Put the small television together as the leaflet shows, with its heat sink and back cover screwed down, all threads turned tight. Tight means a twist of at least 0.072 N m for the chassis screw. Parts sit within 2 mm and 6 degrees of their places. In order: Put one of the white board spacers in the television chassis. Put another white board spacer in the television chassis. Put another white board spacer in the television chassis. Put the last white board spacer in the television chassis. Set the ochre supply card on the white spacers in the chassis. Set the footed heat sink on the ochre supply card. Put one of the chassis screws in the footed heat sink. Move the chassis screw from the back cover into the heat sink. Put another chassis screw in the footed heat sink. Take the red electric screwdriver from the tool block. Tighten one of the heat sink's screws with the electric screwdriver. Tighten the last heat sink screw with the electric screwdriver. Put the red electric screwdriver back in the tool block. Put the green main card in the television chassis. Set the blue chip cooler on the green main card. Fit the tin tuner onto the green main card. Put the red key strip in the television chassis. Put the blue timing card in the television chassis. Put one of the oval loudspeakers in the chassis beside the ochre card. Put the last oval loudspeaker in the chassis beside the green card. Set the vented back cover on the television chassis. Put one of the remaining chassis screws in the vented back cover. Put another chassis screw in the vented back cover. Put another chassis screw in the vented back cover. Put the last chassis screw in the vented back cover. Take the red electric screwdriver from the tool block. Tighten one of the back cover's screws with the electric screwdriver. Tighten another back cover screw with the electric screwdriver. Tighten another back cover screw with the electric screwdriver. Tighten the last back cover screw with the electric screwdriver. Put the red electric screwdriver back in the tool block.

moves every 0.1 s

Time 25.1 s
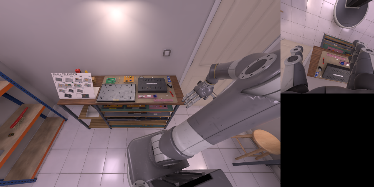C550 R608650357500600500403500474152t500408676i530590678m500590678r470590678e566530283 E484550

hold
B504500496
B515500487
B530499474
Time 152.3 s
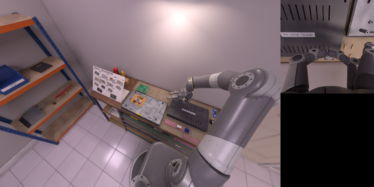C552 R597691378503599512414497551001t500486658i530617664m500511661r470616664e589554300 E528552

R496497515514507490500e465484505
R496499514514507490500e460488509
R497499512511506492500e460493511
R497500509508504493500e460496512
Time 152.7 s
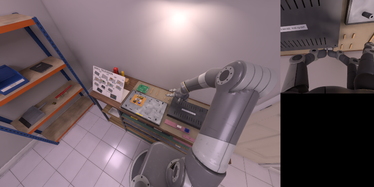C552 R596690385518594529419497559001t500486658i530617664m500511661r470616664e573549303 E528552

R498501508507504494500e458499513
R498501508507504494500e453502514
R498502507506504494500e449506514
R498502506505503494500
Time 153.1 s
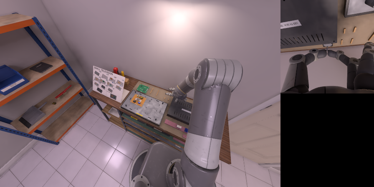C552 R595691388528589537423497564001t500486658i530617664m500511661r470616664e555550308 E528552

R499501507505503494500
R499502507506504494500
R498503508506504494500
R497504509506504493500
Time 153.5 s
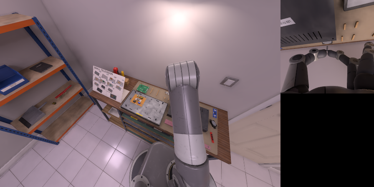C552 R595692392536583543426498568001t500486658i530617664m500511661r470616664e532557314 E528552

R498506510507505491500
R498507510508505491500e436546507
R497510510508505490500e440553504
R499514508509506489500e439563500
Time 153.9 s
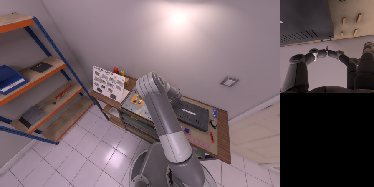C552 R594695396550573548432499573001t500486658i530617664m500511661r470616664e506575317 E528552

R498518508509506489500e443572496
R497520506508506489500e451575492
R499518502506505491500e464562490
R500510499503502495500
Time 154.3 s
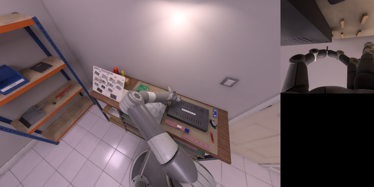C552 R593701399563559551438499578001t500486658i530617664m500511661r470616664e487603315 E528552

R501504498
hold
hold
hold
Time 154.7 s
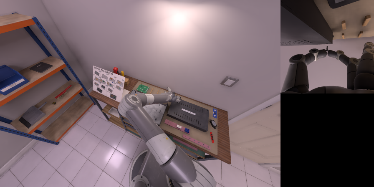C552 R593702399564557551438500578001t500486658i530617664m500511661r470616664e485606314 E528552

hold
R501501500
hold
hold
R500500499
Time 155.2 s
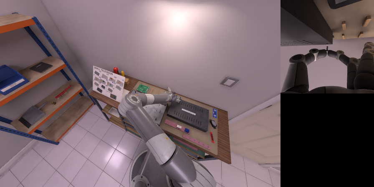C552 R593702399564557551438500578001t500486658i530617664m500511661r470616664e485606314 E528552

hold
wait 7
R500499500
hold
hold
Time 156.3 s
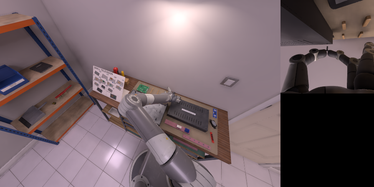C552 R593702399564557551438500578001t500486658i530617664m500511661r470616664e485606314 E528552

hold
R501502501
R502504501
R502504500
R501503499
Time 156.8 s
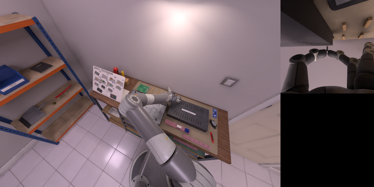C552 R594703399564557551438500578001t500486658i530617664m500511661r470616664e485607315 E528552

hold
hold
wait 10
R500501500
R500502500
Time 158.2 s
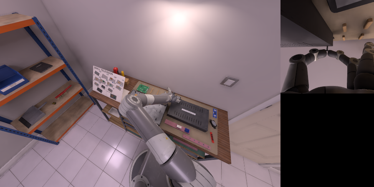C552 R594704399564557551438500578001t500486658i530617664m500511661r470616664e485608315 E528552

R500502500
R500502500
hold
hold
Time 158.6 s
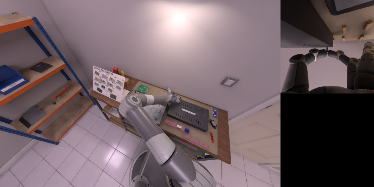C552 R594705399564557551438500578001t500486659i530617664m500511661r470616664e485608315 E528552

hold
hold
hold
hold
hold
R500500499
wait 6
R500501499
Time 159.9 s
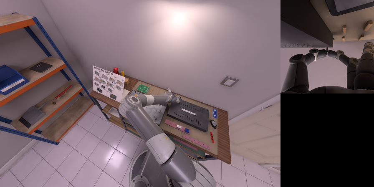C552 R594705399564557551438500578001t500486659i530617664m500511661r470616664e485608315 E528552

hold
hold
R500500500
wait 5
R500500500
R499501499
hold
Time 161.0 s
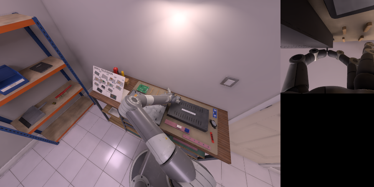C552 R593705399564557551438500578001t500486659i530617664m500511661r470616664e485609314 E528552

R499500499
R499500499
R499501499
hold
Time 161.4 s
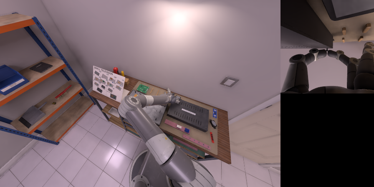C552 R593706398564557551438500578001t500486659i530617664m500511661r470616664e484609314 E528552

hold
hold
hold
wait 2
Rt500501499m500498500
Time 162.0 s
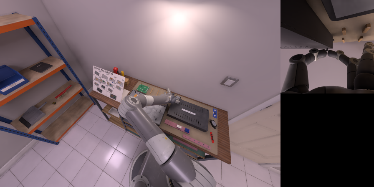C552 R593706398564557551438500578001t500486659i530617664m500511661r470616664e484609314 E528552

Rt500500501m500499500
Rt500498500m500502500
Rt500497500m500503500
Rt500495500i500501499m500506500r500501499
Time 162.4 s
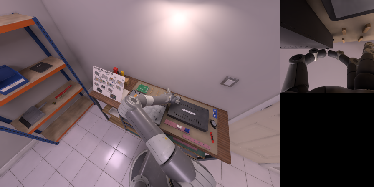C552 R593706398564557551438500578003t500485659i530617664m500512661r470616664e484609314 E528552

Rt500496499i500504497r500504496
Ri500506495m500504499r500506495
Ri500506495r500505496
Ri500504496r500505496
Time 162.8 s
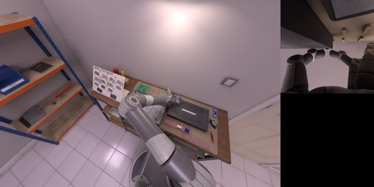C552 R593706398564557551438500578012t500481658i530622659m500517660r470619662e484609314 E528552

Rr500505495
Ri500502498r500504496
Ri500503497r500504496
Ri500503497r500503497
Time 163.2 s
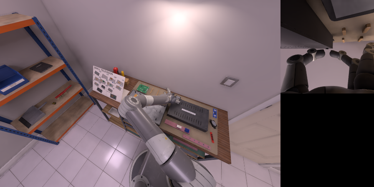C552 R593706398564557551438500578013t500481658i530620661m500517660r470620661e484609314 E528552

Ri500505496
Ri500503497
R500497500499500501500r500503497
R500491500498500502500i500504496r500503497
R501490499496500506500r500503497
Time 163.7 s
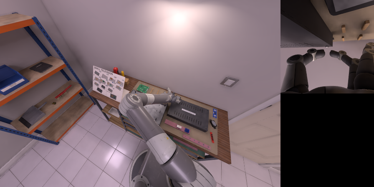C552 R593704398564559550438500578013t500481658i530620661m500517660r470618663e486605315 E528552

R501494499492500511500i500505496r500503497
R501497500490500513500
R501498501491500513500i500504496r500505496
R500498501491500513500i500501499
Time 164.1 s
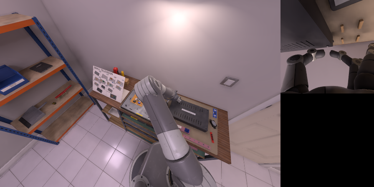C552 R593703398551576540438499579013t500481658i530624657m500517660r470617664e507581321 E528552

R500497501491500513500
R502497501491499513500r500505496
R502497502491499514500r500504496e572473498
R501497502490500514500
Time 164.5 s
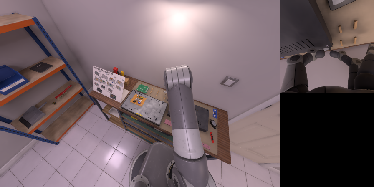C552 R593702398535589530438498578013t500481658i530624657m500517660r470621660e536566321 E528552

R500499501490500514500r500504496e558491497
R501500500488500516500r500503497
R501500500486500519500e559509500
R502500501487500519500
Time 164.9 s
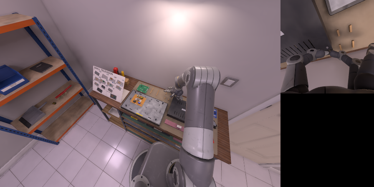C552 R593702398513598512438498579013t500481658i530624657m500517660r470620661e560566320 E528552

R500501501490500516500r500503497
R499501500494500510500
Rr500503497
Rr500503497
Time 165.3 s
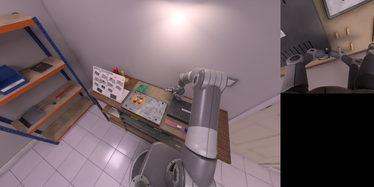C552 R592702398501600505438497578013t500481658i530624657m500517660r470619662e570570321 E528552

Rr500503497
R500500500r500507494
hold
Rr500507494
hold
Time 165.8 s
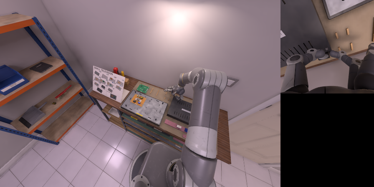C552 R592702398501600505438497579013t500481658i530624657m500517660r470624658e571570321 E528552

hold
R500505500
R500509500
R500511501
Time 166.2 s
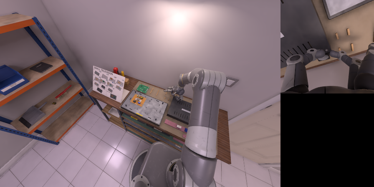C552 R592704398501600505438497579013t500481658i530624657m500517660r470625657e571572322 E528552

R500510501
R500508500
R500506499
hold
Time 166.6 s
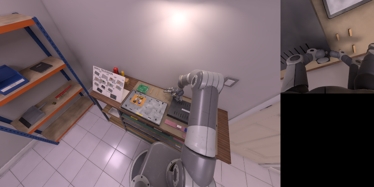C552 R592708398501600505438497579013t500481658i530624657m500517660r470625657e571574323 E528552

hold
hold
Rt500504500m500496500
Rm500495500
Rt500504500m500495500
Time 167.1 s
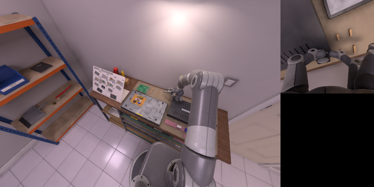C552 R592708398501600505438497579006t500484658i530624657m500514660r470625657e571574323 E528552

Rt500504500m500495500
Rm500495500
Rt500503500m500495500
Rt500499500m500499499
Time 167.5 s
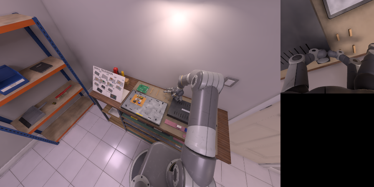C552 R592708398501600505438497579001t500486658i530624657m500511661r470625657e571574323 E528552

Rt500500499i500497502m500498498r500498502
Ri500496504r500497503
Rt500502499i500495504m500497499r500496503
Ri500495504r500497503
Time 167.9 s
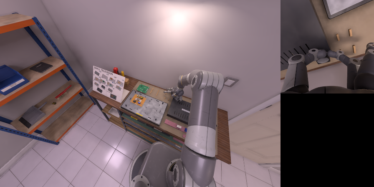C552 R592708398501600505438497579002t500486658i530620661m500510660r470621660e571574323 E528552

R500499500r500498502
R500492500i500497502r500496503
R499484500i500498502r500498502
R495475500500503500500
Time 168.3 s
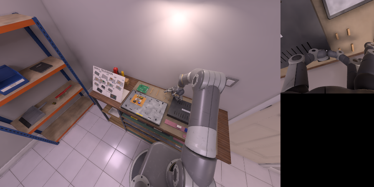C552 R592703398501600505439497579001t500486658i530617664m500510661r470616665e571572322 E528552

R487472500500508500500
R467479500500513500500
R449490500499517500500i500501499r500502498
R440496500499520500500
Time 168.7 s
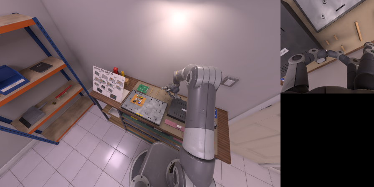C552 R575696398502600505458497591001t500486658i530616664m500510661r470617664e561565320 E528552

R438498500500522500500
R438499500500523500500i500499500
R438500500500525500500
R438501499500526500500
